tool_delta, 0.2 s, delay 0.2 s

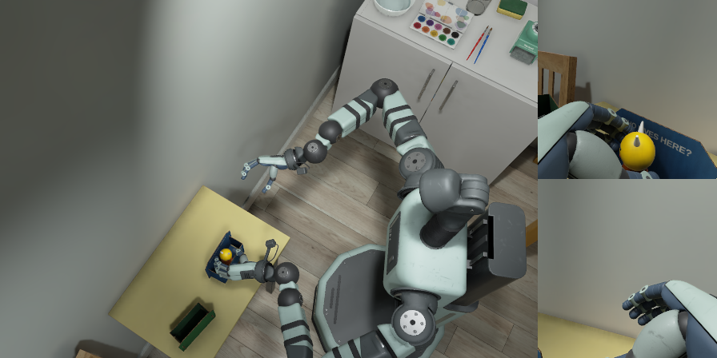R -22 1500 632, -53 54 -65, -84 -20 51, 60, tips 12 3 104, 18 75 105, 3 75 105, -11 76 102. L -104 1579 431, -52 54 67, 84 15 53, 45, tips 13 -11 105, 18 -68 106, 4 -68 106, -11 -67 102. Base. Camera 1681, 1 92 39, 100 -1 0

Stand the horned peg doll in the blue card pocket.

R500500500500500500501t500500500i500500500m500500500r500500500 L502500494500500500501t500500500i500500500m500500500r500498500 B500500500
